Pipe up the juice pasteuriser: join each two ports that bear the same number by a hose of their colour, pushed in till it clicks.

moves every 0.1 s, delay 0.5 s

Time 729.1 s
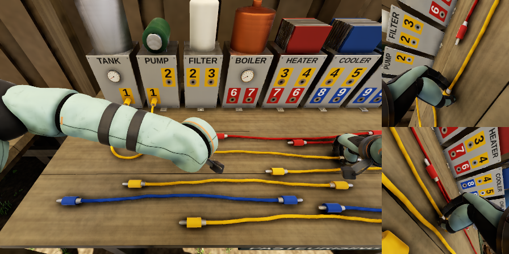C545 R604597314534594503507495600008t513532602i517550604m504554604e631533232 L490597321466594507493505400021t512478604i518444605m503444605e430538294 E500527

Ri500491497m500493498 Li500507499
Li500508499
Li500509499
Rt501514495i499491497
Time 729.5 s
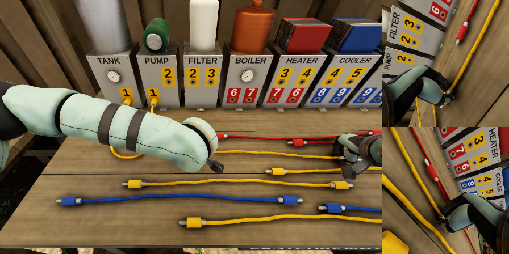C545 R604597314534594503507495600007t513532602i517550604m504553605e631533232 L490597321466594508493506400014t513474604i518446606m503449606e430538294 E500527

Lt500499500i500507499m500501500
Lt501491498i500508497m500504499
Lt501484496i499512495m500506498
Lt502481493i499514493m501507497
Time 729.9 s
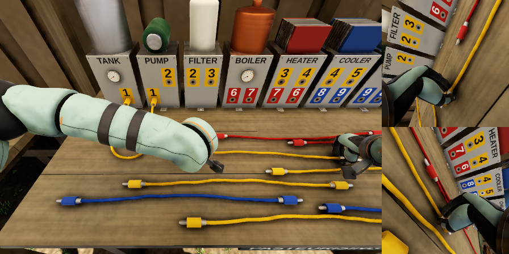C545 R604597314535594503507495600007t513531603i518549604m504553605e631533232 L490597321466594508493506400014t513475604i517450606m503448606e430538294 E500527

Lt501481493i499514494m501507497
hold
hold
R500488499 L498489499e498498499
